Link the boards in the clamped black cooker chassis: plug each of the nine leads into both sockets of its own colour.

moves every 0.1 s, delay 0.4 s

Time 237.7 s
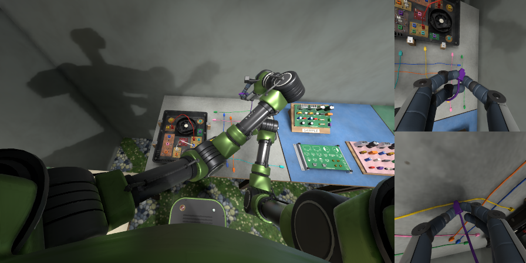C558 R577692362458589516422474443006t500486646i512508644m488510642e563652261 L558615374470587539512463592000t500510646i512490644m488502638e511615292

hold
hold
R494485497 L490498497
R488470495 L480497496500500499500
R480450491 L467496494500499498500
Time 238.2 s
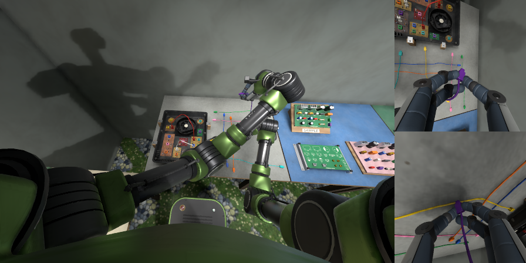C558 R577692362458589516422474443000t500489647i512510644m488498638e563652261 L558615374470587539512463592000t500510646i512490644m488502638e511615292

R474437488501499501500 L458496492499498496500
R467431484502497502500 L452496491498497493500
R462431481502496503500 L450495491497496491500
R454437476503495503500 L449495492495494488500
R448443472503495504500 L449496492494493486500
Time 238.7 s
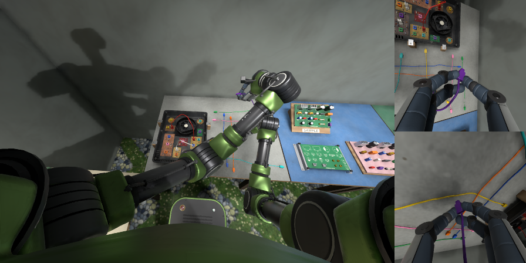C558 R574684361458589516422474443000t500489647i512510644m488498638e563653260 L553614373471587539511463592000t500511646i512490644m488502638e508618291

R442453468504494504500 L449498492494493485500
R438460465504494505500 L449499491494492484500
R434468463504493505500 L449500491494492483500
R431473462504493505500 L449502491493491482500
R429477464504493505500 L449504491493491481500
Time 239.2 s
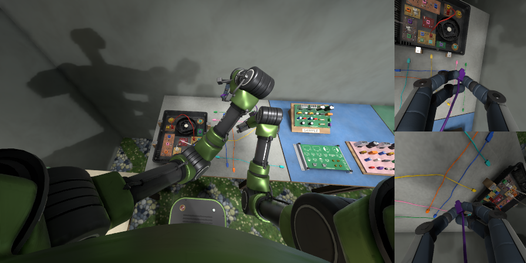C558 R558657353455587518425474439000t500489647i512510644m488498638e561652261 L533613370481593533500467594000t500510646i512490644m488502638e497627292

R428479467505493505500 L450505492493491481500
R426481472505493505500 L450507492493491480500
R423483478505493505500 L450509491492491481500
R421488486504493505500 L450511491492492481500
R421496493504494505500 L451513491493492481500
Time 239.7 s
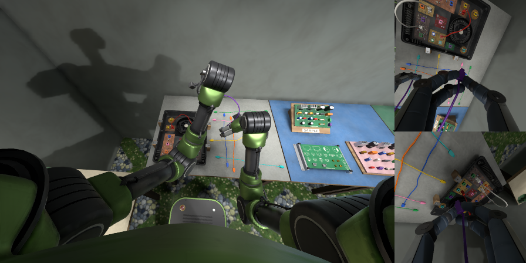C558 R534644340449584519432474432000t500489647i512510644m488498638e556654255 L514613366500597524483476596000t500510646i512490644m488502638e484633296

R429515498504494505500 L452515492494492482500
R440535501504495504500 L453516492494492483500
R462556501503495504500 L454516491494493485500
R483570500503496503500 L455517491494493486500
R501578498502497503500 L455518491495494487500
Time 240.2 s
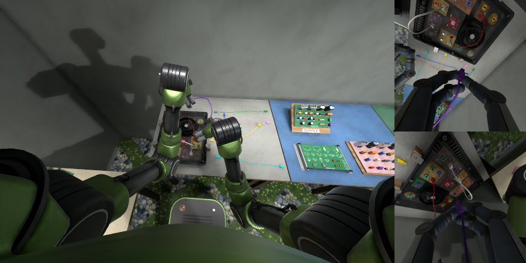C558 R499637330441578520441475423000t500489647i512510644m488498638e550653256 L492618363528595515466495594000t500510646i512490644m488502638e467639296

R510578498 L456518491496495489500
R511566498 L459517492497497493500
R508551498 L464515493499498496500
R505534499 L471512495
R503523499 L479508496
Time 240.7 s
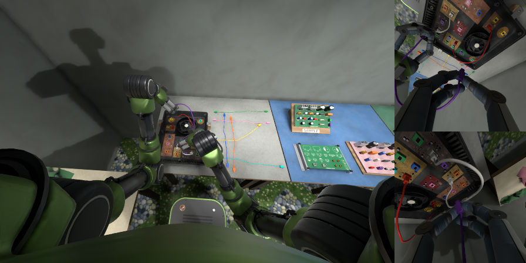C558 R483659330436575519448476418000t500489647i512510644m488498638e555655245 L473625359548587511456512589000t500510646i512490644m488502638e451645288

R502513499 L488504497
hold
hold
hold
hold
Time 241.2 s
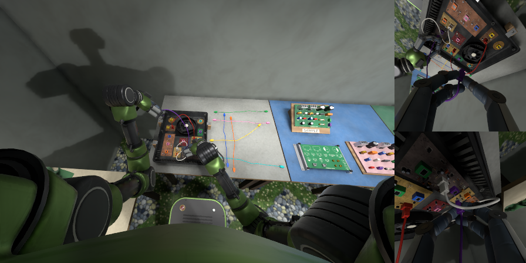C558 R486680330435574519448476418000t500489647i512510644m488498638e562655237 L459631357554583511455517587000t500510646i512490644m488502638e444648281

hold
hold
L501500499
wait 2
R498503500500500497500
R496507500500501495500
R495508500500503496500
R496507500500504498500
R497505500500506499500
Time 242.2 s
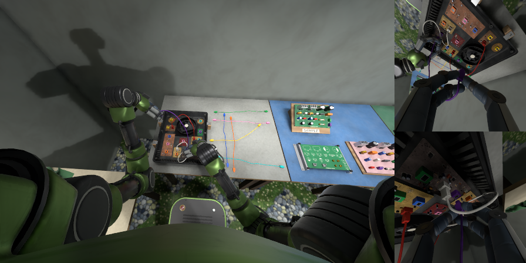C558 R486681330435574519448476418000t500489647i512510644m488498638e562655237 L457632357554584511455517588000t500510646i512490644m488502638e443649281

R498504499500508500500
R499502499500509500500
R500502499500508500500
R501502499500499500500 L501499499
R501502499500488500500
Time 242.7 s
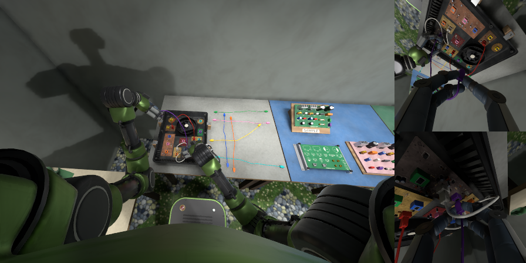C558 R484685331440577521444478420000t500489647i512510644m488497638e561655238 L457632357554584511455517587000t500510646i512490644m488502638e444649281

R501502500500481500500
R501503500500481500500
R501504500500493500500
R501505499500506500500
R500506498500510500500
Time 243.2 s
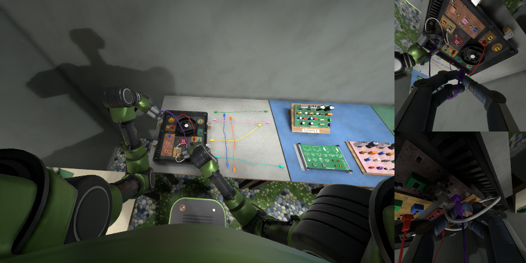C558 R484685331440577523441478422000t500489647i512510644m488497638e561655238 L457632357554584511455517588000t500510646i512490644m488502638e444649281

R501508498
R501510499500502499500
R501511499500499499500
R501511499500498499500
R501511499
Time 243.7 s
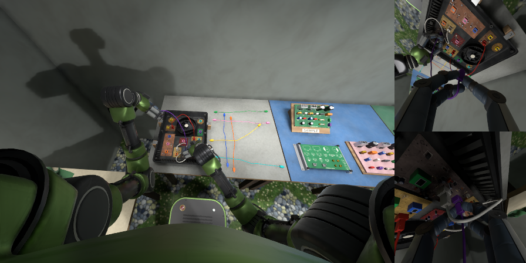C558 R484686331439577519447478418000t500489647i512510644m488497638e561655239 L457632357554584511455517588000t500510646i512490644m488502638e444649281

Rm500496498
R501510498m500494497
R501506498m500492495
R501502498m500489494
R501501498m500488492
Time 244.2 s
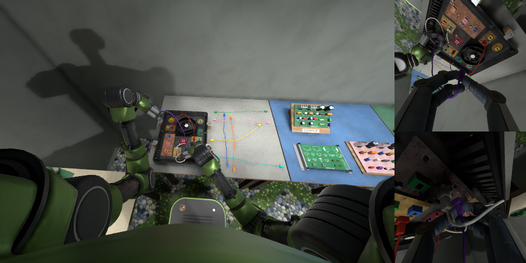C558 R484688331439576520447478418000t500490647i512510644m488497637e561655239 L457632357554584511455517588000t500510646i512490644m488502638e444649281

R501501498m500495497
hold
hold
hold
R501500498
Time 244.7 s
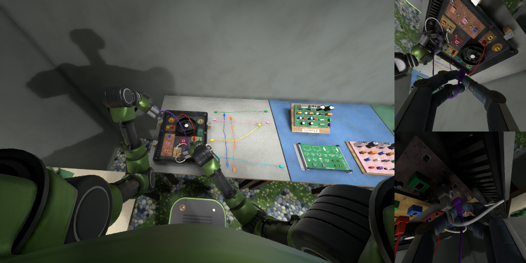C558 R484687331439577519447478418000t500490647i512510644m488496637e561655239 L457632357554584511455517587000t500510646i512490644m488502638e444649281

R501498498
R501497499
R501496499
hold
hold
hold
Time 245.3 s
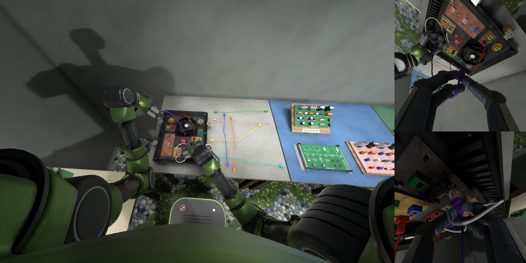C558 R484687331439577519446478418000t500489647i512510644m488496637e561655238 L457632357554584511455517587000t500510646i512490644m488502638e444649281

R501500499
R501503499
R501505499
R501506499
R501503499
R501501499
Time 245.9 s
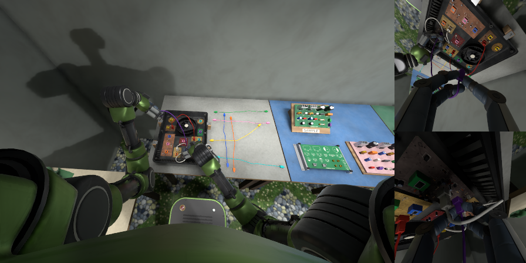C558 R484687331439577519447478418000t500489647i512510644m488495637e561655238 L457632357554584511455517588000t500510646i512490644m488502638e444649281

R501500499
hold
hold
Rt500503497i500494496m500509507
Rt500484498i500511498m500521509
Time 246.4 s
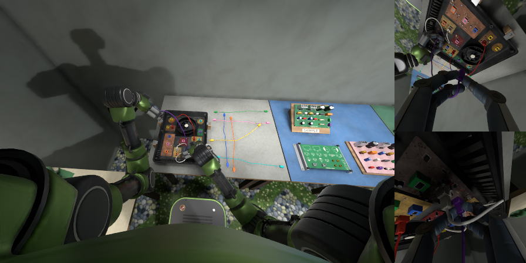C558 R484687331439577519447478418000t500489647i512510644m488495636e561655238 L457632357554584511455517588000t500510646i512490644m488502638e444649281

Rt500487497
Rt500487496i500510497m500519505
Rt500493500i500506502m500518503
Rt500500502i500500504m500517502
Rt500503503i500495504
Rt500505501i500495503m500507500
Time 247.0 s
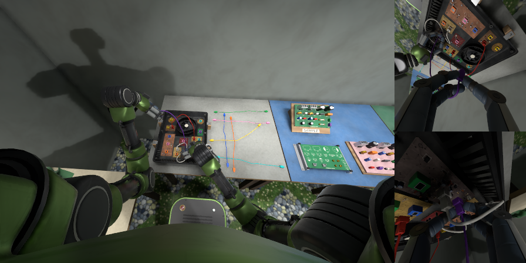C558 R484687331439577519447478418015t500480645i512516642m488510644e561655238 L457632357554584511455517588000t500510646i512490644m488502638e444649281

hold
hold
hold
R508488500
R517475502 L501499499
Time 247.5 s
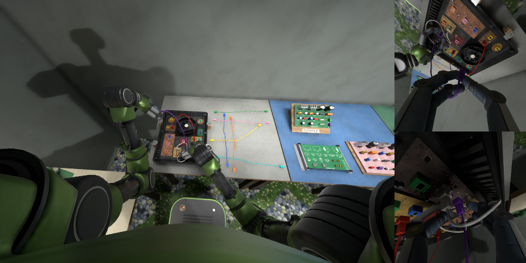C558 R484687331439577519447478418029t500478646i512518645m488530647e561655238 L457632357554584511455517588000t500510646i512490644m488502638e444649281

R528458507 L506499500
R534446514 L514500501
R537438519 L530501505
R537435522 L546502509
R537435523499501499500 L557502512500500499500
R537434524499502498500 L561502512
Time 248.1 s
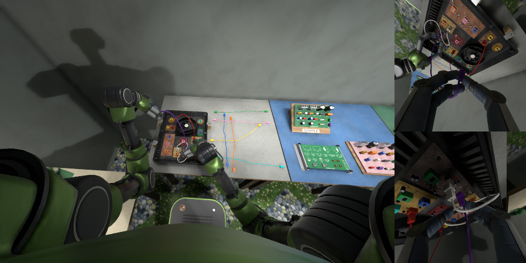C558 R488682331439577519447478418028t500479646i512517646m488531647e561655238 L458632357554584511455517587000t500510646i512490644m488502638e444649281

R537435523497504495500 L562503512500499499500
R539437522495507491500 L562503512500499499500
R546449516492510488500 L561507512
R554466507491512486500 L559512512500499499500
R555497493490513484500 L553523511500499498500
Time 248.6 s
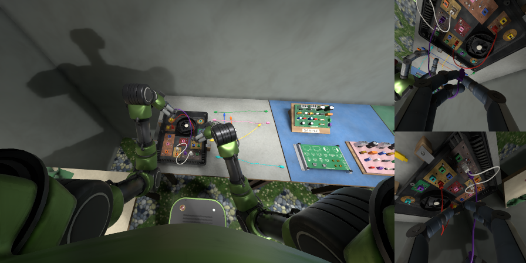C558 R504654341440578519446478419028t500479646i512517646m488531647e555654249 L476633361554583511455518587000t500510646i512490644m488502638e450648283

R551525481489514483500 L545534509
R543547472489515482500 L529546505
R537557468488515482500 L515555502500499499500
R531561466489515482500 L503560500
R528562464489514483500 L497562500500499499500
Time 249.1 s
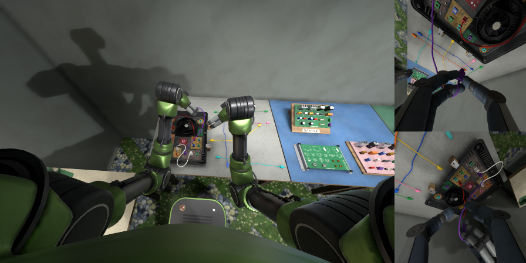C559 R525636347456588518432480429028t500479646i512517646m488531647e551650270 L501637366555583511454519587000t500510646i512490644m488502638e460646284

R523563461490513484500 L492560500
R519561459491511485500 L491555500
R512556459493509488500 L492545499
R506549461495507491500 L495534499
R502538467 L497524499
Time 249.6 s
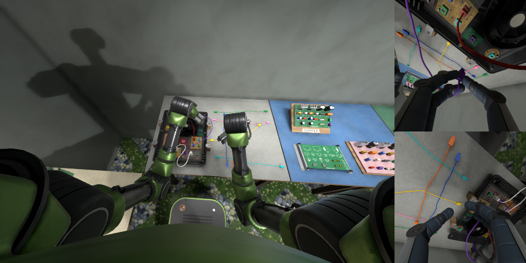C558 R541659334482598509415489449028t500479646i512517646m488531647e555654254 L508660369556582511453520586000t500510646i512490644m488502638e459650275

R500528475 L499516499
R500516485 L499509499
R500508492
hold
hold
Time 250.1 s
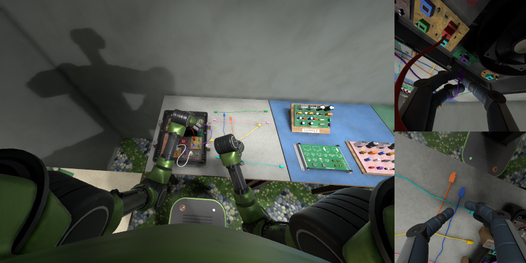C558 R547682318499600501408500461028t500479646i512517646m488531647e561654235 L506679369556582511453520586000t500510646i512490644m488502638e455652269

hold
Rt500488498i500515499m500509494 L502503499501500501500
Rt500487486i500515484m500501484 L503507499501501501500
Rt500489484m500499485 L504509499501502501500
Rt500497486i500506487m500494489 L503507499501504501500
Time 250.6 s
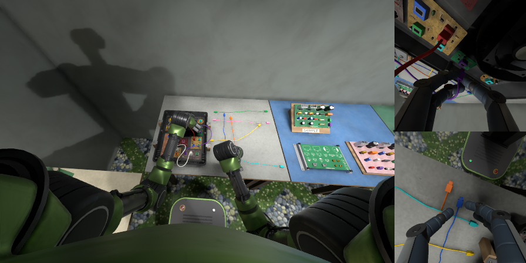C558 R547686314500600500408500461028t500479646i512517646m488531647e563654231 L505681369556582511453520586000t500510646i512490644m488502638e455652268

Rt500505493i500497495m500491496 L503505499501506500500
Rt500509498i500494499m500491499 L502503499500508500500
Rt500510500i500495500m500495500 L501503500500509500500
Rt500505500i500495500m500495500 L500502500500508500500
Rt500504500i500495500m500496500 L499502499500499500500
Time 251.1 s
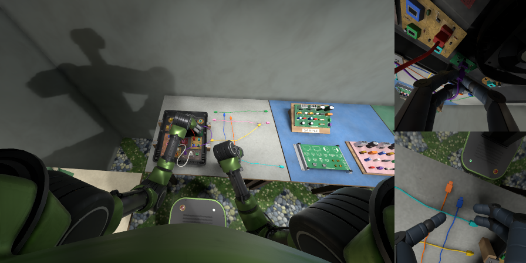C558 R547686314500600500408500461044t500468630i512530631m488530631e563654231 L507684369555583511456518588000t500510646i512490644m488502638e455652268

Rt500502499i500498499m500498499 L499503498500489500500
Rt500508496i500495498m500495498 L499503498500481500500
Rt500502499i500499499m500498499 L500504498500480500500
Rt500505498i500496499m500496499 L500505498500492500500
Rt500497502i500500501m500501501 L500506499500505500500
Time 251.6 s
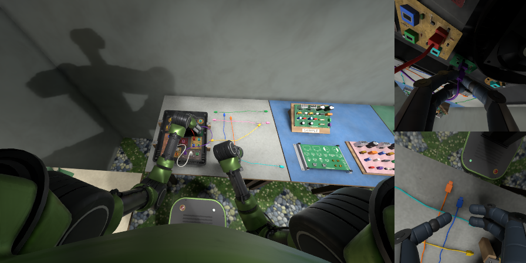C558 R547686315500600500408500461027t500478629i512523631m488521631e563654231 L507685369556583506463518591000t500510646i512490644m488502638e455652269

Rt500497502 L500508500500510500500
L500509500500508500500
L500511499500502500500
L499513498
L499515498499498501500
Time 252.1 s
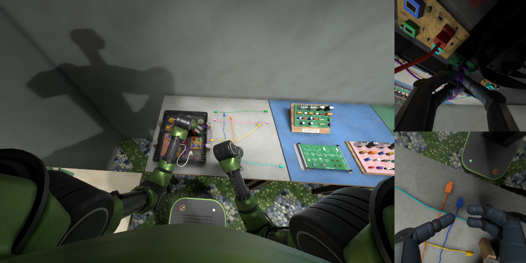C558 R547686315500600500408500461019t500482628i512519630m488518630e563654231 L507685369555582514451518585000t500510646i512490644m488502638e455653267

L500516498
hold
L500509498m500504497
L500505498m500507495
L500500498m500510493
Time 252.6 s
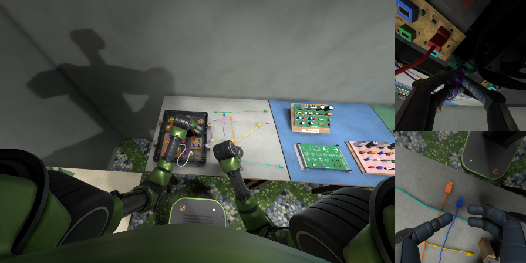C558 R547686315500600501408500461022t500480629i512519630m488519630e563654232 L507686370556582513454518587000t500509646i512489643m488502638e455653268

Lm500508495
L500500498m500505497
Lm500503498
hold
hold
L500499499
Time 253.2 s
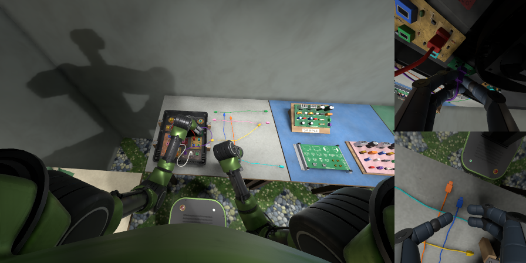C558 R547686315500600500408500461022t500480629i512519630m488519630e563654231 L507687369555583512454518587000t500510646i512489643m488503637e455652267

L500498499
L500497499
L500496499
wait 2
L500497499t500498498i500504497m500492507
Lt500516498i500488499m500479508
Lt500512496i500490497
Lt500512495i500490497m500483504
Lt500506500i500496501m500483502
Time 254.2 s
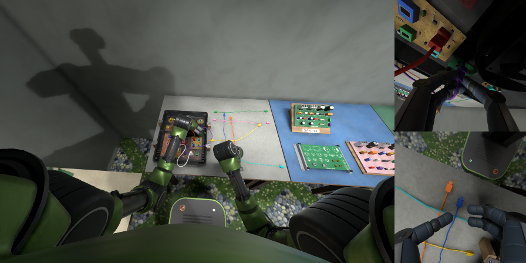C558 R547686314500600500408500461022t500480629i512519630m488519630e563654231 L507687369555583512453518587000t500510646i512490644m488503638e455652267

Lt500501502i500501504m500485501
Lt500498503i500506503
Lt500496502i500505503
Li500503502
hold
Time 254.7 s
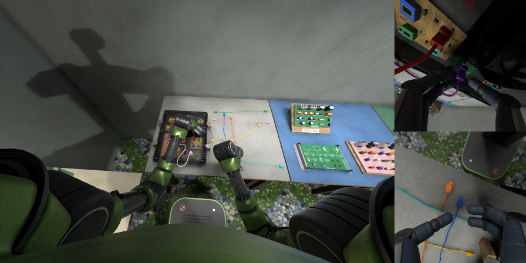C558 R547686314500600500408500461022t500480629i512519630m488519630e563654231 L507686369555583512453518587029t500525643i512479642m488478646e455652267

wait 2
R499502499 L491489499
R499506499 L482478500
R500510499 L468464501
R500513499 L459454502
R500515499 L455447503
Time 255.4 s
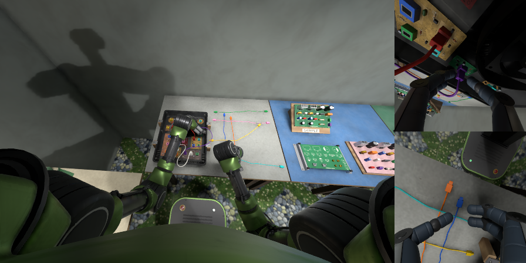C558 R547686314500600500408500461022t500480629i512519630m488519630e563654231 L507686369555583512453518587028t500521646i512483646m488469647e455652267

R500516499500501500500 L457442502
R500516499 L465438501500500500500
R500515499 L475434501
R500514499 L485435500
R500513500 L492440500
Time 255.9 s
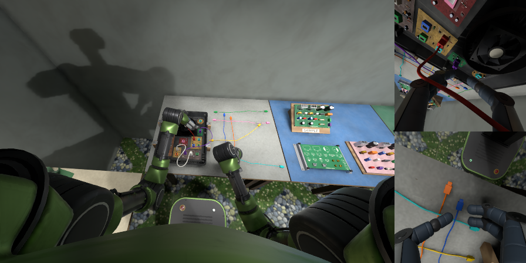C558 R547690314500600500408500461022t500480629i512519630m488519630e563654230 L494672370555583512453518587027t500521646i512483646m488469647e453652269

R500511499 L497452499
R500508499 L499465499
L500479499
hold
hold
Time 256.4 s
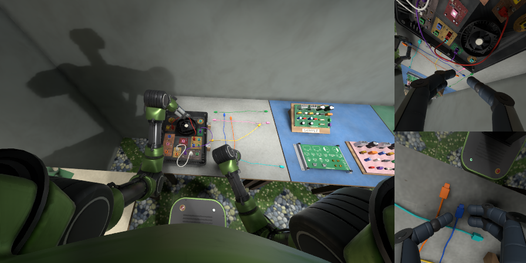C558 R547697314500600500408500462022t500480629i512519630m488519630e564654229 L484645370555583513453518586027t500521646i512483646m488469647e453649280

hold
hold
hold
Rt500505500i500496500m500495500
hold
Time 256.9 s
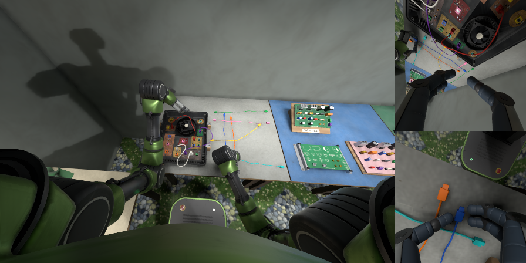C558 R547699314500600500408500462023t500480629i512519630m488519630e564654228 L483636370555583512453518587027t500521646i512483646m488469647e453646286

Ri500496500
Rt500505500i500496500m500495500
Rt500505500i500496500m500495500
Ri500496500
Rt500499500i500500501m500498500
Rt500502498i500499499m500499499
Rt500505497i500497498m500497498
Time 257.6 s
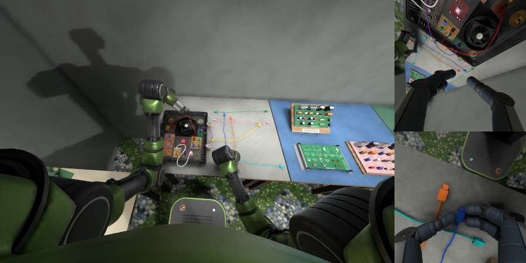C558 R547699314500600500408500462013t500485629i512515630m488514630e564654228 L483636370555583512453518587027t500521646i512483646m488469647e453646286

Rt500507496i500495497m500496497
R500492501 L505498498
R500479504501500499500m500495497 L514497496
R500461508502498497500 L527496494500501500500
R500443510503495493500 L539495492500503502500
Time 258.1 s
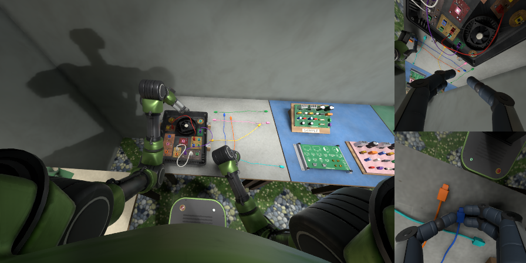C558 R547699314500600500408500462009t500487629i512514630m488512630e564654228 L483636370555583512453518587027t500521646i512483646m488469647e453646286

R500430510504493490500m500494497 L547495491500506503500
R499425508506491487500 L551496490500509504500
R499423505507489485500 L552500490499511505500
R498422502507488484500 L552505491499512506500
R498422500507488484500 L551512492499513507500
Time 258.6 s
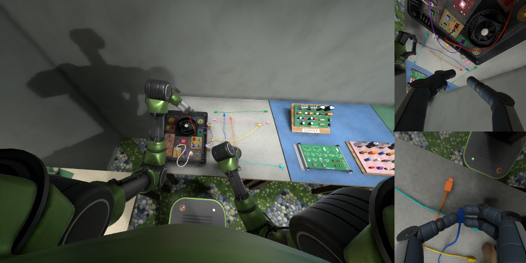C558 R547691316502600502408502461007t500488628i512513630m488512630e563654232 L489635369555583512454518587027t500521646i512483646m488469647e456646287

R498422499506489484500 L548519492500513507500
R499422500506491486500 L545525493500514507500
R500422502504493489500 L542530495500514507500
R505424508503495493500 L539534496500514507500
R511427517 L537537497500513506500
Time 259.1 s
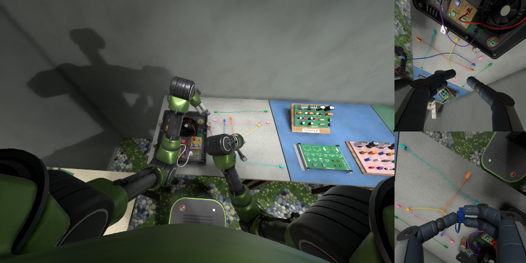C558 R547656320522597514419526448007t500488628i512513630m488512630e558655242 L512636366549587503467516593027t500521646i512483646m488469647e466643289

R520436529 L535539497500512506500
R528447541 L534540497500511505500
R533460548 L532538497500508504500
R534471549 L530535497500506503500
R530480543t500504499 L525529497
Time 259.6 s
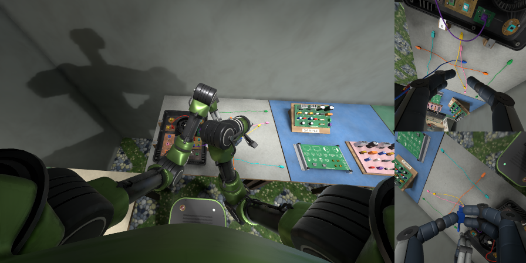C558 R548623323533592522429540442007t500488628i512513630m488512630e544651262 L530649364539592493485514598027t500521646i512483646m488469647e473642288

R524486533 L519522497
R515491522 L512514497
R507495511
R502498504
L499500499
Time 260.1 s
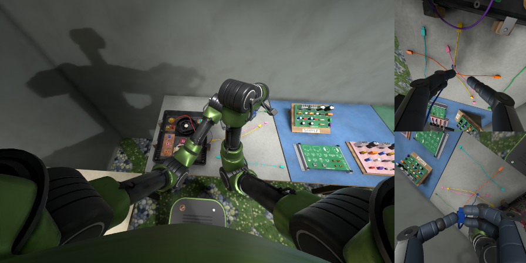C558 R560606341534592522429540442007t500488628i512512630m488512630e541641286 L543665363532594488496514599027t500521646i512483646m488469647e478641287

hold
hold
hold
hold
hold
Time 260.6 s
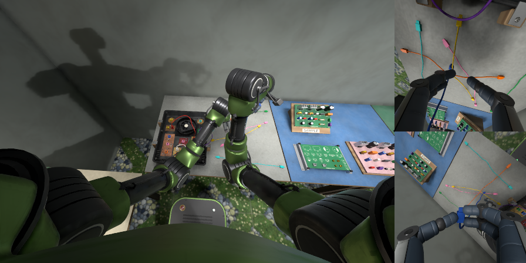C558 R565604347534591522429540442007t500488629i512512630m488512630e543639291 L547669362532594488496514599027t500521646i512483646m488469647e479641286

L499499499
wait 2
R506508498500496503500 L501500499
R515516496501492507500 L503501498
R529524495501487512500 L507502496
R540527494502483515500 L510503495
R547524493502481518500i500497499m500493496 L511504495
